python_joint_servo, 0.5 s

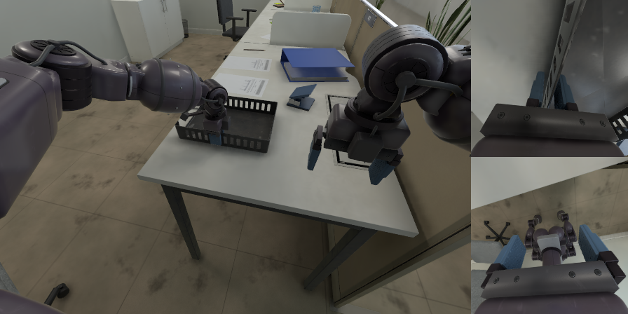R joints 92 53 -57 121 -92 100 -93, 554 -80 234, 0 0 -100, 0 -100 0, 94. L joints 94 56 -89 73 -89 65 -47, 772 261 34, 3 0 -100, 100 7 3, 21. Torso joints 147. Camera 263 25 500, 67 22 -71, 31 -95 0
right.servo_j([1.614, 0.925, -0.989, 2.119, -1.607, 1.754, -1.620])
right.gripper.move(0.094)
left.servo_j([1.649, 0.976, -1.558, 1.278, -1.552, 1.128, -0.827])
left.gripper.move(0.021)
torso.move(0.147)

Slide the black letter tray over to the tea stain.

right.servo_j([1.617, 0.927, -0.986, 2.121, -1.605, 1.755, -1.619])
left.servo_j([1.758, 1.069, -1.550, 1.401, -1.511, 1.225, -0.786])
left.gripper.move(0.094)
torso.move(0.146)
